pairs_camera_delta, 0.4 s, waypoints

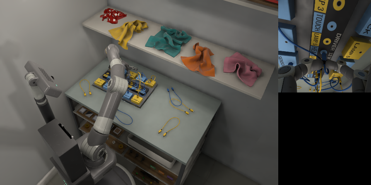R -87 -100 1855, 37 68 63, 36 -74 57, 3, tips 0 -15 158, 30 118 163, 0 11 160, -30 114 166. Base. Camera 1381, 0 -67 -74

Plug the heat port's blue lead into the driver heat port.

position x=+1 y=+10 z=+11 rotation rx=+0.1 ry=+0.0 rz=+0.4 grip=-3 thumb thumb_x=+0 thumb_y=+20 thumb_z=-13 index index_x=+0 index_y=-9 index_z=+7 middle middle_x=+0 middle_y=-30 middle_z=-22 ring ring_x=+0 ring_y=-4 ring_z=+3 | base forward=+0 left=+0 turn_left=+0.0
